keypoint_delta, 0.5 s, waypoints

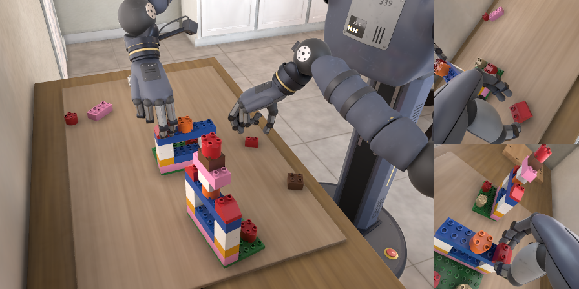R -103 446 630, 2 100 -1, 31 -2 -95, 25, tips 15 26 124, 24 66 125, 6 67 124, -10 42 56, -22 42 51. L 93 515 726, 0 100 0, 99 0 -13, 44, tips 15 -17 124, 23 -76 125, 6 -76 125, -10 -40 66, -21 -39 59. Base. Camera 576, 1 62 79, 100 -1 0

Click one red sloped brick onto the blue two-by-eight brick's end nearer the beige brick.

R499506499507500488498501516t504535485i497480493m500484494r500500500l500500500 L499501499496499500505500499t500500500i500499500m500500500r500500500l500500500 B500500500
